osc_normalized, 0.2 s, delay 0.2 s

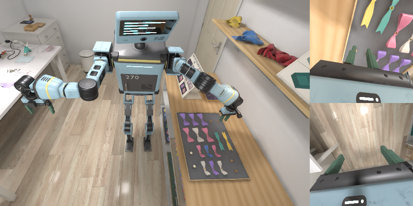R 376 -580 227, 0 0 -100, 0 100 0, 110. L 326 640 103, -1 0 -100, 12 -99 0, 30. Base. Camera 1056 5 969, -72 10 -69, 6 100 8

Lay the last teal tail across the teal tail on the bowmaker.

[0.000, 0.000, 0.000, 0.000, 0.000, 0.000, -1.00, 0.266, -0.096, -0.029, 0.004, 0.000, -0.061, 0.45, 0.000, 0.000, 0.000]
